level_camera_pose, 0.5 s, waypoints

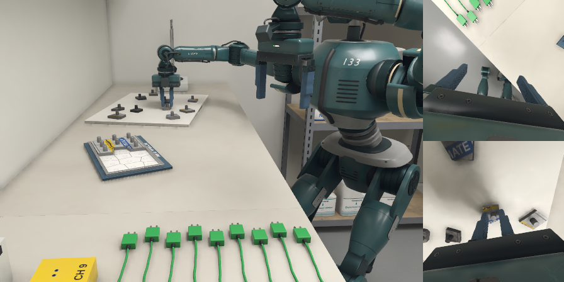R -185 355 1565, 1 100 0, 100 -1 -4, 24. L 147 165 789, 0 100 0, -62 0 78, 110. Base. Camera 391, 0 31 95, 100 0 0
R454589641501600500600499496024 L537541447500600500438500578110 B500500500

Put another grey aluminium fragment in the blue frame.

R454589641501600500600499495000
